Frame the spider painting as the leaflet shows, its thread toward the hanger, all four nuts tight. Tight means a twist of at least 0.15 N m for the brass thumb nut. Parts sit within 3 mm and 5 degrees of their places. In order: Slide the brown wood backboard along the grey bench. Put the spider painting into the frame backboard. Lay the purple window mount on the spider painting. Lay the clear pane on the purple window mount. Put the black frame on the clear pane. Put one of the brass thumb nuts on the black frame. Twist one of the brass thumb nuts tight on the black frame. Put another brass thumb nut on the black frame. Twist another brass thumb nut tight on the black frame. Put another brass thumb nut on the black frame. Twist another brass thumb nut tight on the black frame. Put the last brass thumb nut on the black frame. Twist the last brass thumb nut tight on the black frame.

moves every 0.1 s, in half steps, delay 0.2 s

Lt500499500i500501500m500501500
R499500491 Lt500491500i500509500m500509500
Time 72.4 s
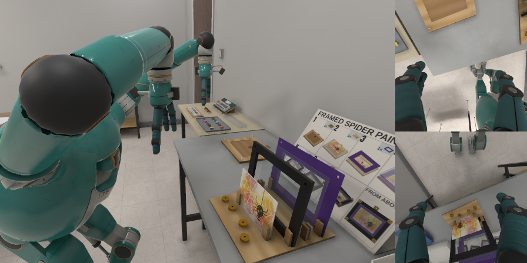C522 R477559387500600501511499599126t500425646i512574647m488574647e461516315 L507557490499600500490500401126t500575645i512426647m488426647e455526534

R498500478 Lt500488500i500512500m500512500
R495500454 Lt500489500i500511500m500511500
R493500427 Lt500492500i500511500m500511500
R492500402 Lt500493500i500511500m500511500
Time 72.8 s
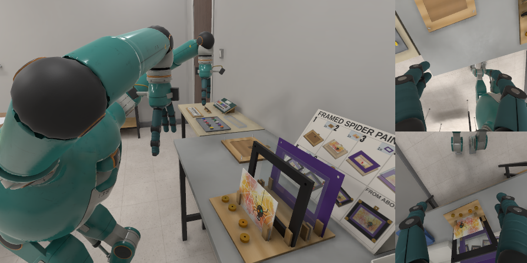C522 R477559382500600501511499599126t500425646i512574647m488574647e459517311 L507557490499600500490500401109t500564646i512438647m488438647e455526534

R490500387e428528417 Lt500494500i500511500m500511500
R488500381e419530421 Lt500494500i500504500m500504500
R488498381e417532429 Lt500494500i500504500m500504500
R491500389e422532442 Lt500495500i500499500m500499500
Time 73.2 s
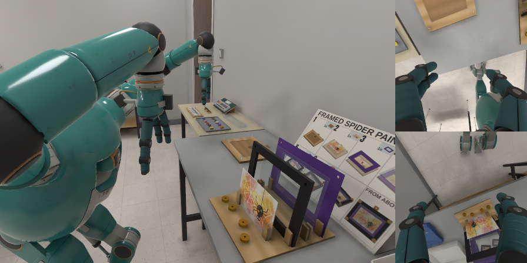C522 R474559359501600501511499599126t500425646i512574647m488574647e445524294 L507557490499600500490500401090t500556646i512449647m488449647e455526534

R493500399e429526457 Lt500497500i500506500m500506500
R494500421e446522469 Lt500500499i500502500m500502500
R495500449 Lt500500499i500501500m500501500
R497500472 Lt500488500i500508500m500508500
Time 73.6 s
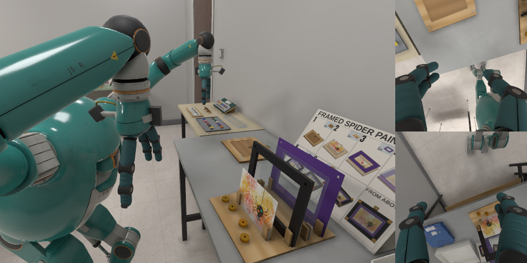C522 R473559337501600501511499599126t500425646i512574647m488574647e429530283 L507556490499600500490500401083t500552646i512452647m488452647e455526534

Lt500497500i500500499m500500499
Lt500493500i500505500m500505500
Lt500504500i500496500m500496500
Li500497500m500497500
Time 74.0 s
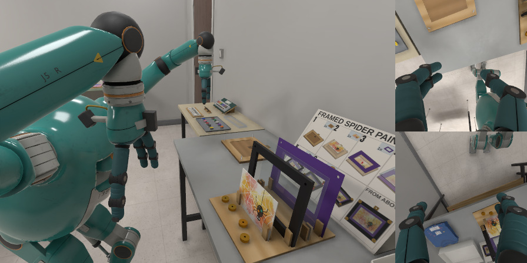C522 R472559334501600501511499599126t500425646i512574647m488574647e427531282 L507557490499600500490500401074t500546646i512455647m488455647e455526534

R500496500 L500496500
R500486500e504496500 L500486500e507500500
R500472500e509486499 L499472498e510492501
R498460501e507474500 L499460498499500498500e507478500
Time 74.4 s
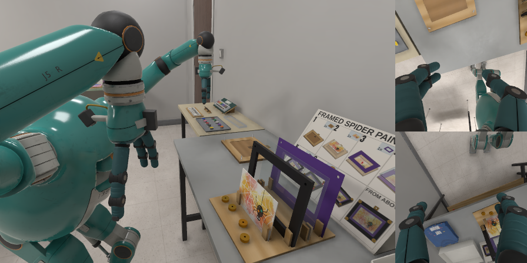C522 R472557334501600501511499599126t500425646i512574647m488574647e428531282 L507555490499600500490500401080t500549646i512452647m488452647e456526534

R498450501499500498500e508468502 L497450499e506472499
R498446501e508466502 L498446501e507468496
R500450500e507464503 L498450501e505464497
R500450500500500500500e501460502 L500450500e502460496
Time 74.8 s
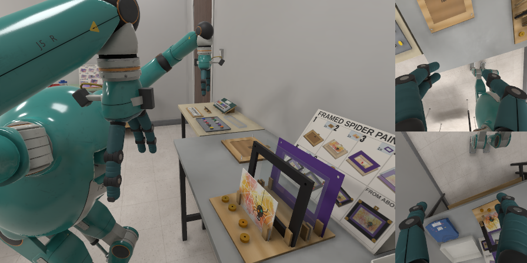C522 R472547334502600500511500599126t500425646i512574647m488574647e429524283 L506544490500600499490500401080t500549646i512452647m488452647e457520534

R500452500e497458502 L500452500e498458497
R497458499e495462503 L497458499499500498500e496460498
R497462499499500498500e497466502 L497462499e495466499
R498462501e495464503 L500462500e496464498
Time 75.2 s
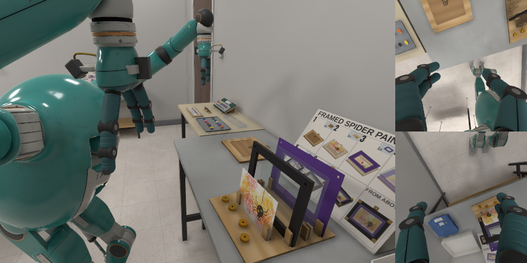C522 R471537334502600500511499599126t500425646i512574647m488574647e429515284 L506534490501600499490499401080t500549646i512452647m488452647e457512533

R498464501e494464501 L500464500e496462498
R500460500e492460502 L498460501e493458497
R500458500e489456505 L497456499e491454496
R498456501e487454506 L500456500e490454495
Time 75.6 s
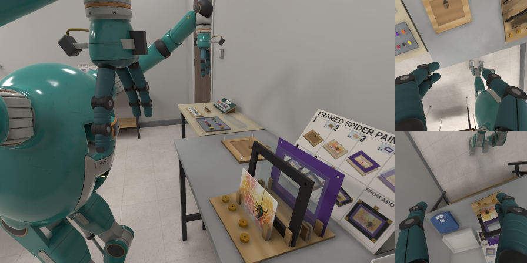C522 R471528334503600500511500599126t500425646i512574647m488574647e428507284 L506525490501600499490499401080t500549646i512452647m488452647e456503533

R500458500e486456508 L502460499e490456492
R503470501e489466509 L502472499e494468490
R504482500501500502500e489472509 L504484500501500502500e493472488
R506492499501500502500e486478508 L506494499501500502500e491476489
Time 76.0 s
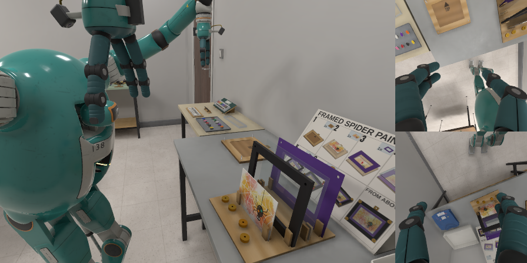C522 R471520334502600500511500599126t500425646i512574647m488574647e426498286 L506517490501600499490499401080t500549646i512452647m488452647e454495531

R506506499500500504500 L507508500502500503500
R504508500 L504510500
hold
hold
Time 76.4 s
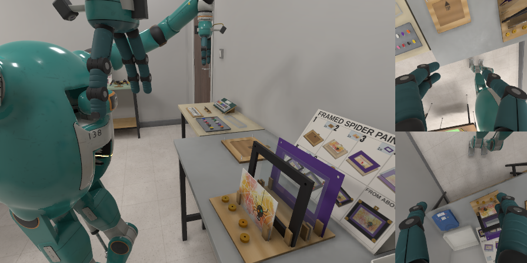C522 R472520334499600501511499599126t500425646i512574647m488574647e425496288 L507518490498600500490500401080t500549646i512452647m488452647e454492529

L496492500499500498500
B502501498
B509506490
B521513477
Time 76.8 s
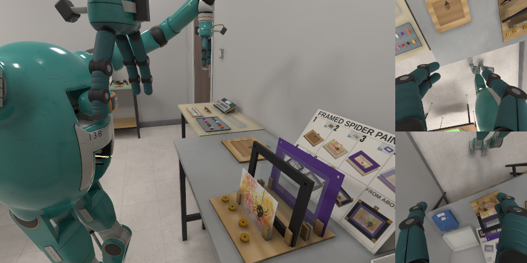C522 R472519334500600501511499599126t500425646i512574647m488574647e425496287 L507517490499600500490500401080t500549646i512452647m488452647e454492529

B534520464
B544525453
B550528447
B553530443
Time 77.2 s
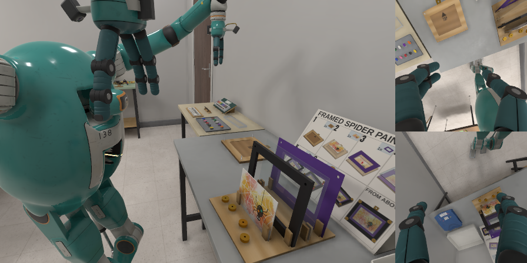C522 R477519332500600501521499598126t500425646i512574647m488574647e426496290 L527517484499600500480500402080t500549646i512452647m488452647e479492528

B552529444
B547527449
B540523457
B530518467
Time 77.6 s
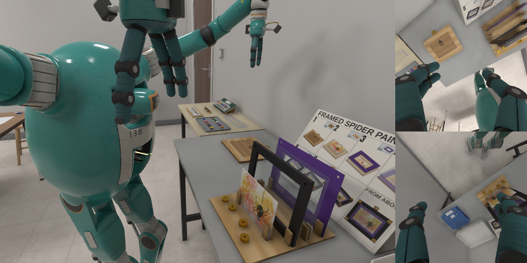C522 R487519328500600500537500593126t500425646i512574647m488574647e429496295 L562518469499600500464500407080t500549646i512452647m488452647e520492521

R495498499 B518511479
hold
hold
hold
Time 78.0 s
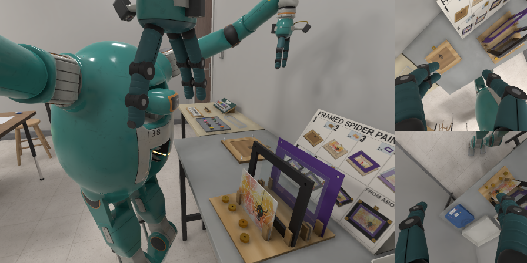C522 R491519325500600501543500590126t500425646i512574647m488574647e430496297 L575518461498600500458500409080t500549646i512452647m488452647e537492515

hold
hold
hold
hold
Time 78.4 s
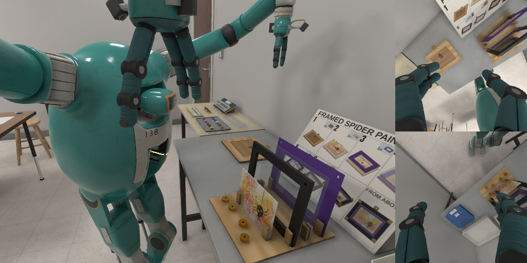C522 R490519325500600501543499590126t500425646i512574647m488574647e430496297 L573517462499600500458500409080t500549646i512452647m488452647e536492516

hold
hold
hold
L504512507500498500500e495498508
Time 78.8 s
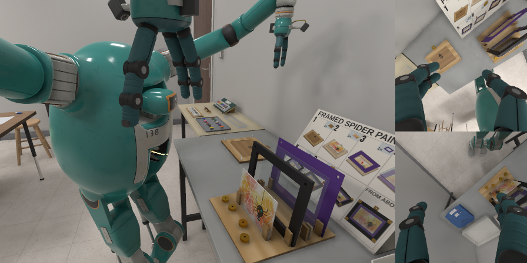C522 R489519325500600500543499590126t500425646i512574647m488574647e430496297 L573517462499600500458500409080t500549646i512452647m488452647e536492516

L506526517500494500500e488496519
L510548531500490500500e483506534
L515570544500486500500
L522590555500484500500
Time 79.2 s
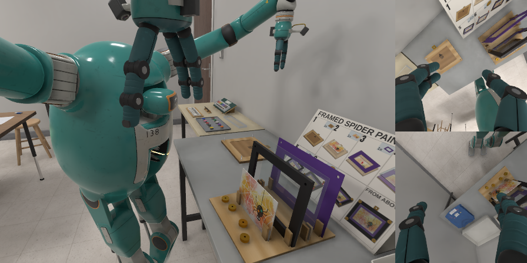C522 R490519325500600501543499590126t500425646i512574647m488574647e430496297 L575523465499600500461500408080t500549646i512452647m488452647e534492520

L523598561499482498500
L523604565499480498500
L523604565500478500500
L525604564502480499500
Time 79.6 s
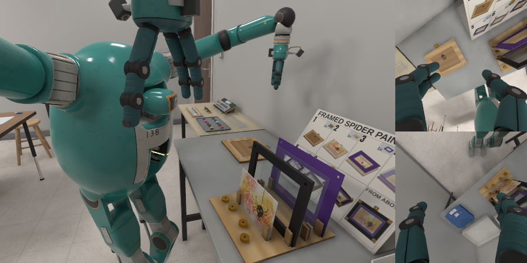C522 R490519325500600500543499590126t500425646i512574647m488574647e430496297 L579544478499600500474500403080t500549646i512452647m488452647e529499530

L525604564501480497500
L525604564499480498500
L523604565499480498500
L523606565502480499500
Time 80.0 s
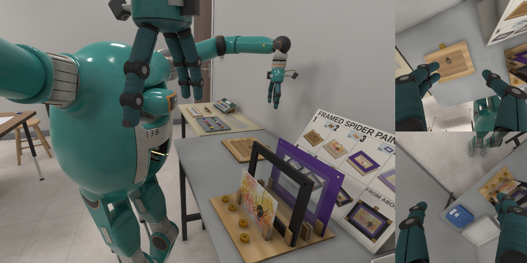C522 R490519325500600501543499590126t500425646i512574647m488574647e430496297 L585566492500600500489500401080t500549646i512452647m488452647e525504536

L522604564502480499500
L523604561499480498500
L521600557499480498500
L516596546501484497500
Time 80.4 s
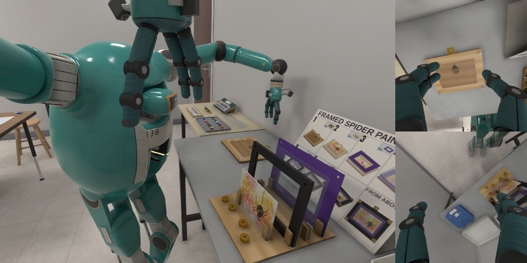C522 R490519325500600501543499590126t500425646i512574647m488574647e430496297 L590589506500600501504501400080t500549646i512452647m488452647e526511537

L514590534501490497500
L507576519502494499500e513530487
L502560508
L501538502
